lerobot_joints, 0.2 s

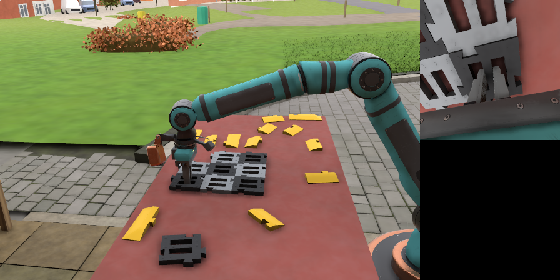R joints -14 26 80 0 73 8, 880 202 818, 0 0 -100, -11 99 0, 13. Base. Camera 468 1278 1407, 27 -89 -37, -96 -28 -4
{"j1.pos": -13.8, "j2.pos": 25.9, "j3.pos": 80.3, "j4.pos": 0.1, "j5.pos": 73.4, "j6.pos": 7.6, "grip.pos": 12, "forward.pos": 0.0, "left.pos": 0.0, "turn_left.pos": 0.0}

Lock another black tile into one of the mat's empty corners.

{"j1.pos": -14.0, "j2.pos": 26.0, "j3.pos": 80.5, "j4.pos": -0.2, "j5.pos": 73.2, "j6.pos": 7.8, "grip.pos": 0, "forward.pos": 0.0, "left.pos": 0.0, "turn_left.pos": 0.0}
